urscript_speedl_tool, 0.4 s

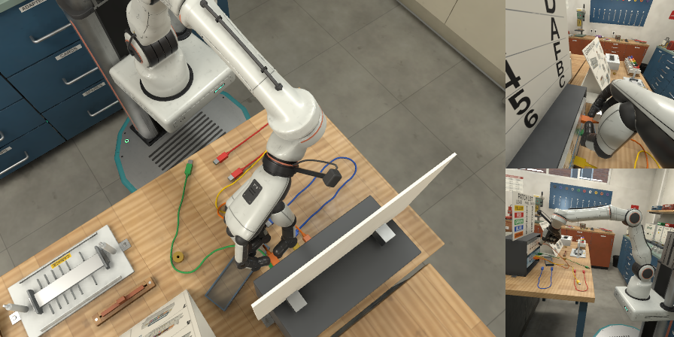R 5 813 162, 23 86 -45, -86 -3 -50, 1, tips 24 50 154, 26 81 157, 9 65 88, -14 62 78, -32 60 71. Base. Camera 955, -4 91 41, 100 4 0

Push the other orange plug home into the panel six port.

speedl(in_tool([-0.001, -0.001, 0.001, 0.00, -0.01, 0.00]), a=5)
rq_move(246)
set_thumb([-0.009, -0.026, 0.008])
set_index([-0.005, 0.028, 0.013])
set_middle([0.000, -0.003, 0.002])
set_ring([0.000, -0.002, 0.002])
set_little([-0.001, 0.000, 0.002])
set_base([0.000, 0.000, 0.000])
